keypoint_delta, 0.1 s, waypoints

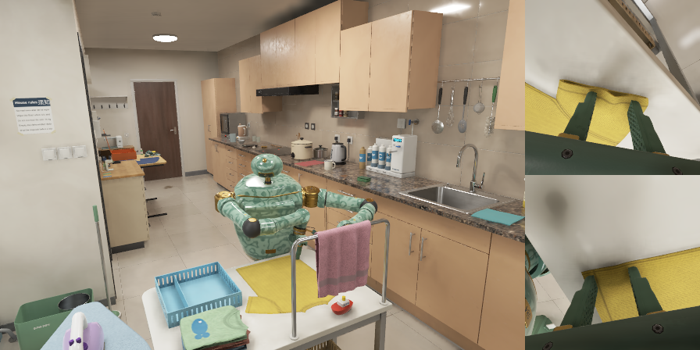R 144 809 1618, -19 98 -9, 44 0 -90, 40. L 330 807 1405, -21 92 -33, 84 0 -54, 40. Base. Camera 824, -1 22 97, 100 3 0

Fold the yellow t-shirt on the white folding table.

R501502496504501494497501508 L498502501494501504506501495 B500500500
